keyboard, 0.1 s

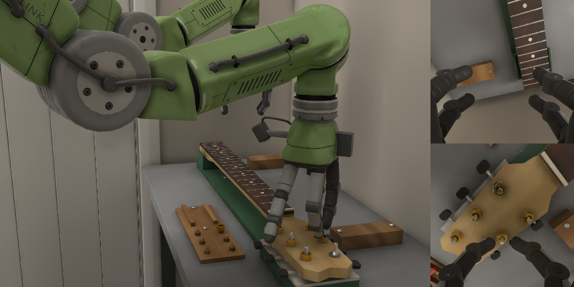R 134 286 681, 0 100 0, 48 0 88, 126, tips 18 -104 128, 18 103 128, -18 18 147, -18 -17 148. L 62 208 1162, 0 100 0, -100 0 3, 66, tips 19 41 146, 18 -41 146, -18 -41 146, -18 41 146. Base. Camera 1222, 0 24 97, 100 0 0

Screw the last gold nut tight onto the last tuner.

R> a16 r7 w12 q7
